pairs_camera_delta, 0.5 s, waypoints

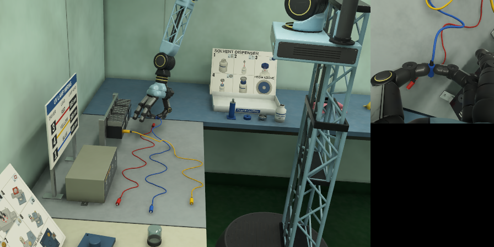R -145 -24 2006, -16 98 11, -78 -6 -62, 5, tips 0 -17 157, 30 95 176, 0 12 159, -30 96 176. Camera 898, 6 -91 -41

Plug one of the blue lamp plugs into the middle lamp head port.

position x=-17 y=-5 z=-37 rotation rx=-10.1 ry=-18.7 rz=+2.8 grip=-5 thumb thumb_x=+0 thumb_y=+15 thumb_z=-9 index index_x=+0 index_y=+0 index_z=+0 middle middle_x=+0 middle_y=-27 middle_z=-19 ring ring_x=+0 ring_y=-1 ring_z=+1
